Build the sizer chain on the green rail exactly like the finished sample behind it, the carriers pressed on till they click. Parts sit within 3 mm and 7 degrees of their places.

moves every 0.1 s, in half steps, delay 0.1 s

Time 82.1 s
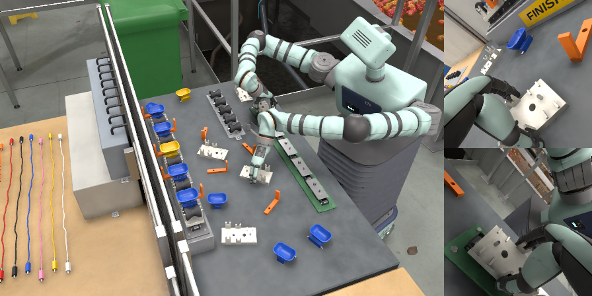C543 R542751581500600499594501533050t513508605i518570605m504570605e537703641 L527759495500600500536500593069t513501604i518420605m504419605e604701488

hold
hold
R502508501t504545484i499470493m500482496
R502516501498500499500t505547482i499469491m500481495
R502520501i499468491
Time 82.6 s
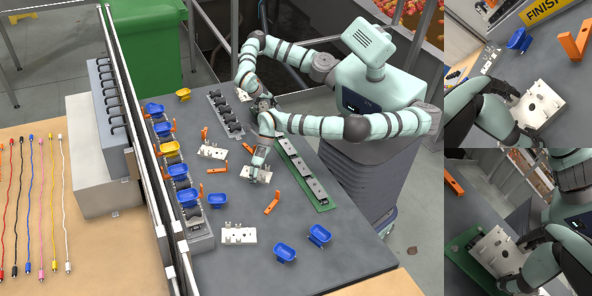C543 R542752581500600498594500533049t513508605i518570605m504570605e537703641 L527759495500600500536500593069t513501604i518420605m504419605e604701488

R502524501t504547482
R501518498 L502498501
R501516498
hold
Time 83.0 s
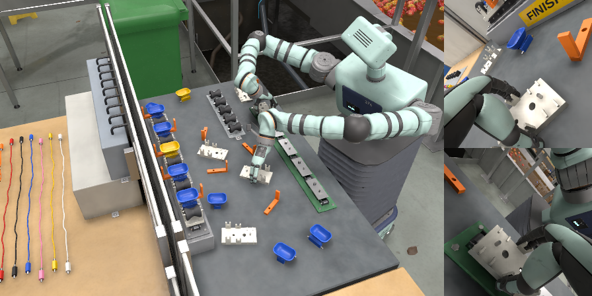C543 R542753581500600498594500533049t513508604i518569605m504569604e537704641 L527759495500600500536500593069t513501604i518420605m504419605e604701488

hold
R503506499t502526496i500484498m500491499 L501498498t500495500i500505500m500505500
R503496499t500499500i500499500m500499500 L499498497501500498500
R503496499i500501500m500501500 Lt500495500i500505500m500505500
R504498501499500502500t500499500i500501500m500501500 Lt500495500i500505500m500505500
